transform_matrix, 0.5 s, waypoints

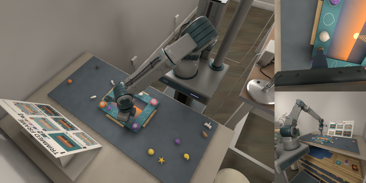R 542 -72 59, 1 1 -100, -95 -32 -1, 0. Base. Camera 817 228 864, -45 -37 -82, -59 81 -4
matrix: 0.317 -0.949 0.008 0.542 -0.949 -0.316 0.005 -0.072 -0.003 -0.009 -1.000 0.059; gripper: 0.000
base: 0.000 0.000 0.000

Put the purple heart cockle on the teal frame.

matrix: 0.494 -0.869 0.006 0.534 -0.869 -0.494 0.006 -0.036 -0.002 -0.008 -1.000 0.089; gripper: 0.035
